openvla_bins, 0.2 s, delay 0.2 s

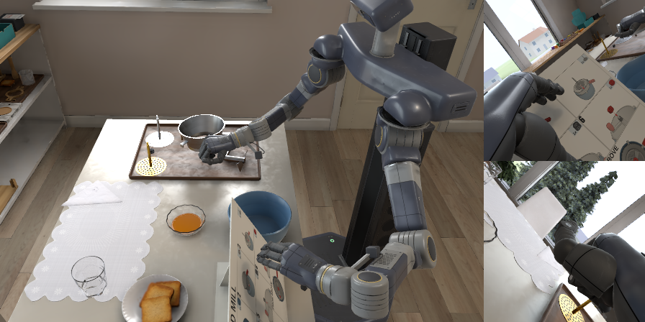R -138 13 1443, -62 66 42, -70 -22 -68, 0, tips 54 91 68, 20 42 64, 5 41 65, -9 35 62, -14 31 70. L 102 245 954, -30 44 85, 69 71 -12, 96, tips 15 12 123, 21 -106 124, 4 -106 125, -13 -107 122, -28 -104 102. Base. Camera 992, 2 -80 -61

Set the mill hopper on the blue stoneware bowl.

154 136 104 128 106 113 0 128 128 128 128 128 128 128 128 128 128 128 128 128 128 128 128 128 128 128 128 128 255 128 128 128 128 128 128 128 128 128 128 128 128 128 128 128 128 128 128
